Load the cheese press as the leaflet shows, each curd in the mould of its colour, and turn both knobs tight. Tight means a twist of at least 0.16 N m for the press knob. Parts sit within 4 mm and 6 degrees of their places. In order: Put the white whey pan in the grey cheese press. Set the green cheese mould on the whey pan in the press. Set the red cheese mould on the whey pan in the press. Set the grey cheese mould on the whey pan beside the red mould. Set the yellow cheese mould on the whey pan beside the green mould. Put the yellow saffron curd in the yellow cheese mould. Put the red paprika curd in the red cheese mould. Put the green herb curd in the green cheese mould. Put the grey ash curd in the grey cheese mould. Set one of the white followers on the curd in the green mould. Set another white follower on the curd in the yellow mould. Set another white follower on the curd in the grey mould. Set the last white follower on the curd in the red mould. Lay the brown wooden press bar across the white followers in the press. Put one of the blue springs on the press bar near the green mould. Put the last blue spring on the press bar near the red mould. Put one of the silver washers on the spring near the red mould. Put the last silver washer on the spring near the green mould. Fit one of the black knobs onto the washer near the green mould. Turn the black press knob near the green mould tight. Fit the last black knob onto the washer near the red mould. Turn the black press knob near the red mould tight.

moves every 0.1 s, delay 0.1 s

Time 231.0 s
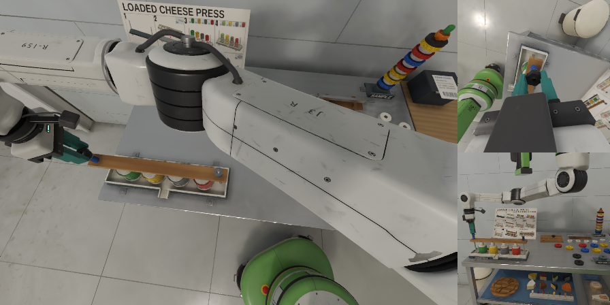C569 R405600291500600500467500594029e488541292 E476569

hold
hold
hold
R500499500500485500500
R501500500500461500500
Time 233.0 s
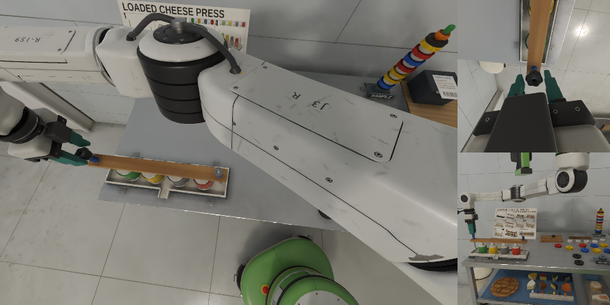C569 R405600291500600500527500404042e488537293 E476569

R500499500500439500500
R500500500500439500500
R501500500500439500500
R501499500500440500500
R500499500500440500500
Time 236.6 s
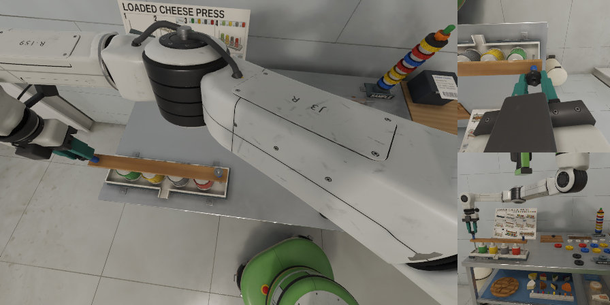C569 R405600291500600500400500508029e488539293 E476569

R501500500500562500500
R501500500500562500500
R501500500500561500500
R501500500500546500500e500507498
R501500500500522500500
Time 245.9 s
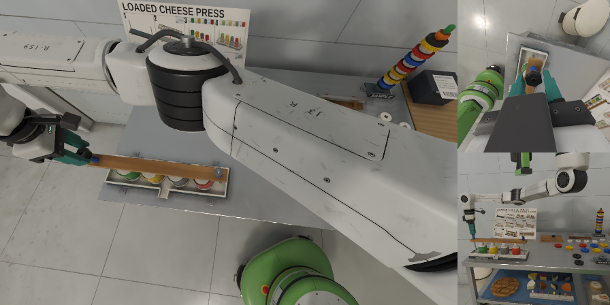C569 R405600291500600500470500595042e488541292 E476569

R501499500500469500500
R501499500500449500500
R500500500500441500500
R500500500500440500500
R500499500500439500500
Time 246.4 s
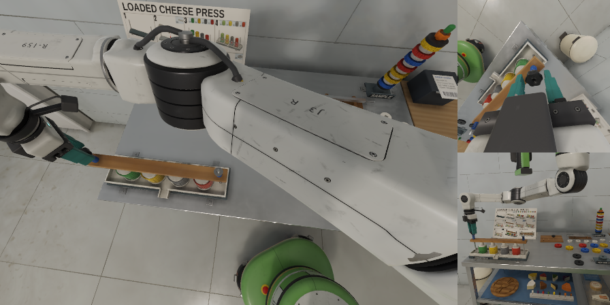C569 R405600291500600500414500552042e488540293 E476569

R500499500500439500500
R500499500500439501500
R500500500500439501500
R501500500500439500500e501501500
R501500499500440500500
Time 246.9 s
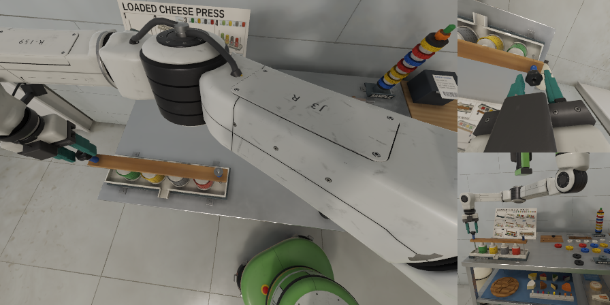C569 R405600292500600500415500447042e488538293 E476569

R500500499500440500500
R500499500500439500500
R500499500500439500500
R500499500500439500500
R500500501500439500500
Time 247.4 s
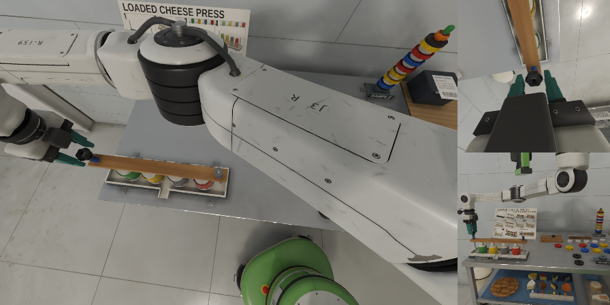C569 R405601291500600500496500400042e488538293 E476569

R500500500500440500500
R500499500500440500500
R500499500500439500500
R501500500500439500500
R501500500500439500500
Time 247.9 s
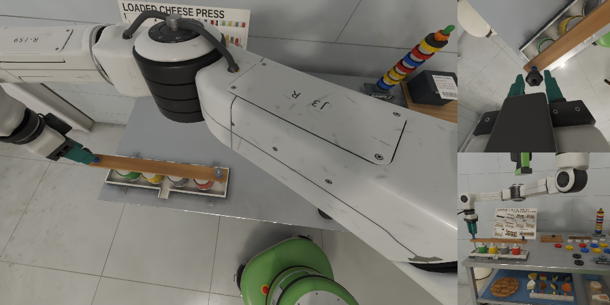C569 R405601291500600500587500450042e487536293 E476569

R500499500500439500500
R499499500500440500500e499502499
R500500499500440500500
R501500499500448500479
R500499500500470500500
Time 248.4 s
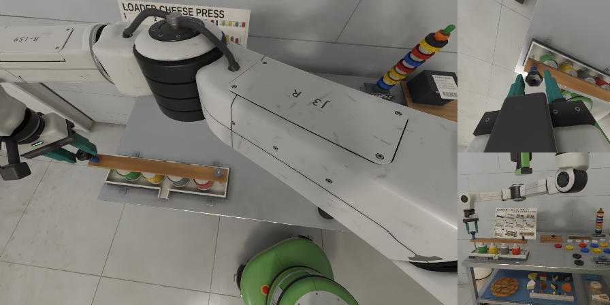C569 R405601291500600500584500554042e488536294 E476569

hold
hold
hold
hold
hold
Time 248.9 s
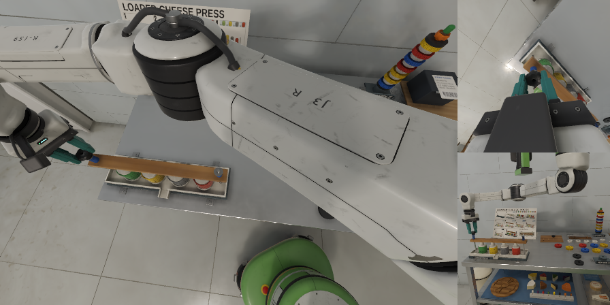C569 R405601291500600500567500574030e488536294 E476569

hold
R501499500500509500500
R501500500500531500500
R501500500500551500500
R500500500500560500500
R500500500500561500500
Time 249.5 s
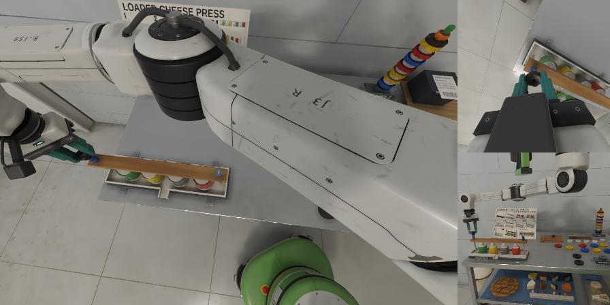C569 R405601291500600500591500542029e488536294 E476569

R500500500500561500500
R500500500500561500500
R500500500500561500500
R500500500500561501500
R500500500500561501500e502505501
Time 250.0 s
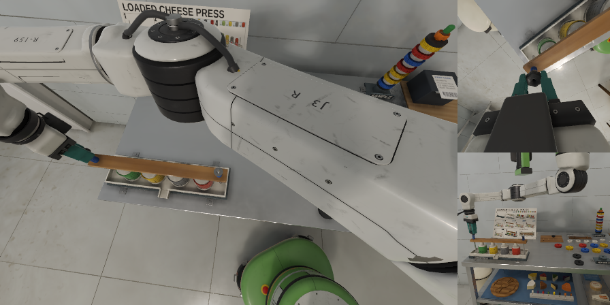C569 R405601291500600500579500439029e487536293 E476569

R500500500500561500500
R500500500500561500500
R500500500500560500500
R500500500500560500500
R500500500500561500500
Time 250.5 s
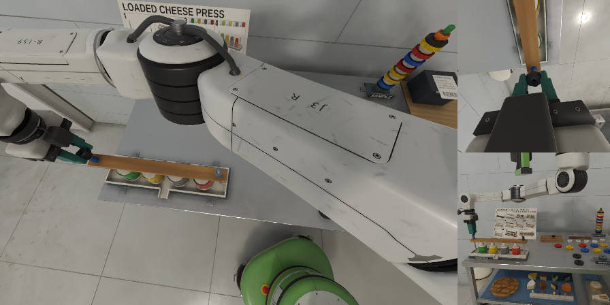C569 R405601291500600500483500402029e488538293 E476569

R500500500501561500500
R500500501501561500500
R500500501500561500500e501506499
R500500501500561500500
R500500501501561500500
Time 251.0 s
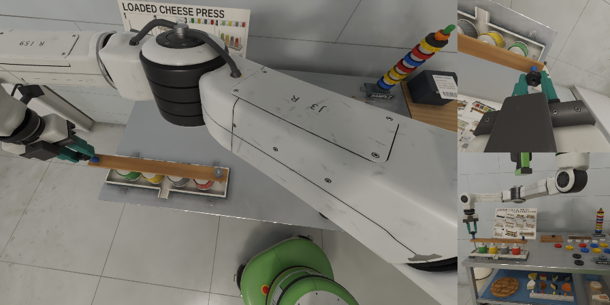C569 R405601291500600500405500470029e488539293 E476569

R500500501500561500500
R500500501500561500500
R500500501501561500500
R501500501500561500500
R501500501500552500500
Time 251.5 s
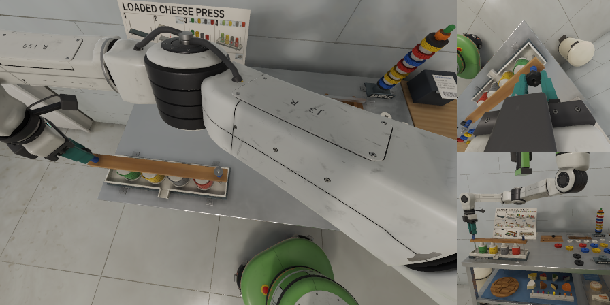C569 R405601291500600500429500571029e488541293 E476569

R501500501500530500500
hold
hold
R501500500500500500512
hold
hold
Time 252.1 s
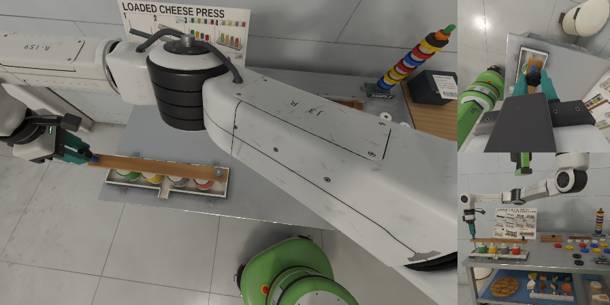C569 R405601291499600500471500596029e488541293 E476569

hold
hold
hold
R500499500500498500500
R500499500500480500500
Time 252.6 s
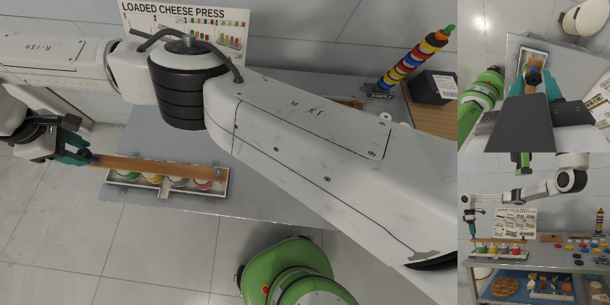C569 R405601291500600500470500596041e488541293 E476569

R500499500500457500500
R500500499500443500500
R500500499500440500500
R500500500501439500500e499500499
R500499500501439500500
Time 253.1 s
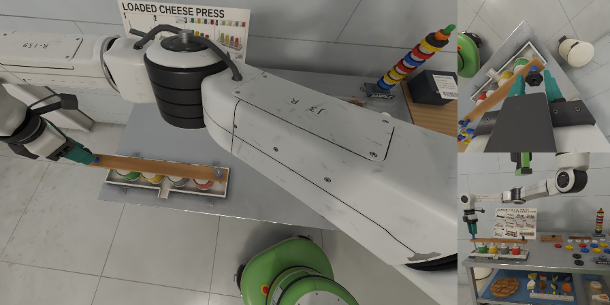C569 R405601291500600500415500552041e488540293 E476569

R500499499500439500500
R500499500500440500500
R500499500500440500500
R500500500500439500500
R500500500500439500500
